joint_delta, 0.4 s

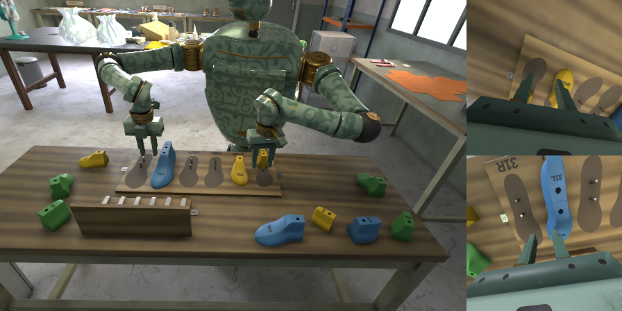R joints 98 56 -86 113 -129 110 6, 489 -262 109, -1 0 -100, -26 97 0, 30. L joints 85 34 -75 122 123 -127 -27, 425 111 97, 0 0 -100, 39 -92 0, 43. Torso joints 209. Base. Camera 1104 154 590, -80 -17 -57, -23 97 5

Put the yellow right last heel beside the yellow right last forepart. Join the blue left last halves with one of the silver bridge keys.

R526387476196517480323500 L470638570405489514450500 B500500500
